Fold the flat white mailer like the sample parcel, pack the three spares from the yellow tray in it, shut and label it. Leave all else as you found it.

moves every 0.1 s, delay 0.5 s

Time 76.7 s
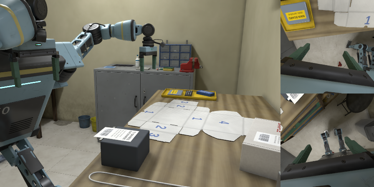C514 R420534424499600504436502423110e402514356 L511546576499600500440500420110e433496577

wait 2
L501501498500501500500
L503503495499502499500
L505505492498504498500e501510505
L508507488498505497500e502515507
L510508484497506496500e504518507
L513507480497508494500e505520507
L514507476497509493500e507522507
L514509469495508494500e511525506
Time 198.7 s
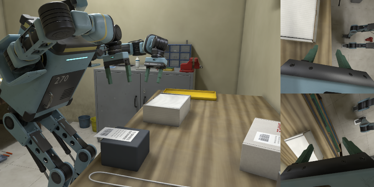C514 R476550505515599492414517549096e433488442 L515559548479591463413500549060e498518640

R495500473495500495492 L514500487502499499492
R489499445490500490484 L528500474505497498484
R486499432488500489500 L533501467506496497500
R486500433488500489491e459512462 L533501467506496497492e511492454
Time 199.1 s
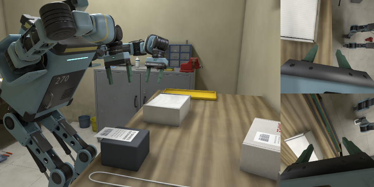C514 R476550505515599492414517549096e434488442 L515559548479591463413500549060e498518639

R487500436487500489500e456517463 L534501470506496497500e506491450
R487500436487500489493e452517467 L534500470506496497492e503492447
R487500436487500489500e448518470 L533501469505497497500e500494445
R488502436488500489497e445522474 L532501470505497497500
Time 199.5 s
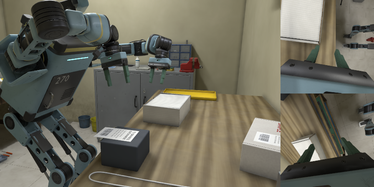C514 R473550490524596483417529547080e422488430 L523559540482593467412499547044e502517627

R491507437488500490500e446527478 L521501482
R494513436488500490500e446531483 L508500493501499498500
R497519437488500490500
R499522440489500490500
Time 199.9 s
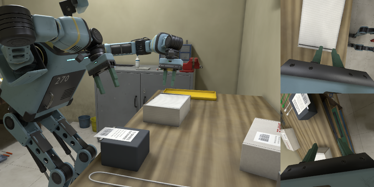C514 R467550462539585466423551539065e401496416 L537560527487596474409499542028e504514604

R501519452491500492500
R501513468494500495500
R501506485
R501502495499500499500
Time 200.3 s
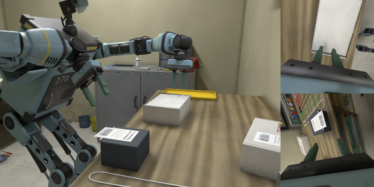C514 R464554434552571452433568528062e377509408 L544560520490597478408500540028e503513594

hold
hold
hold
hold
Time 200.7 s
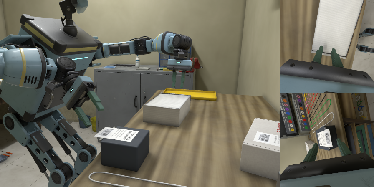C514 R464561416558560445440577520062e367517407 L544560520491597478408500540028e503513594

hold
R501500500
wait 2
R500500501
hold
R502501499
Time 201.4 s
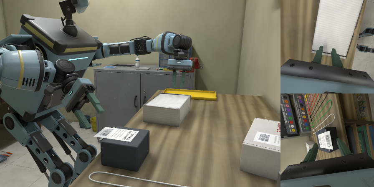C514 R464561416558559445440578520062e367517407 L544560520491597478408500539028e503513594

R512507494
R522513490
R522513491
R514508495
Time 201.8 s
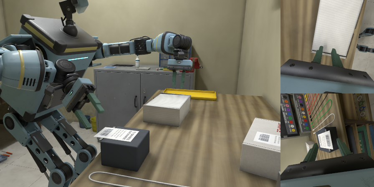C514 R464561416558559445440578520062e367517407 L544560520491597478408500539028e503513594

R506503498e507497501
Re503495501
hold
R500500500500500500479
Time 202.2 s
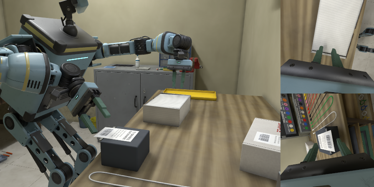C514 R471565413558559444440577520062e374516407 L544560520491597478408500539028e503513594

hold
hold
hold
R501500500500500500480
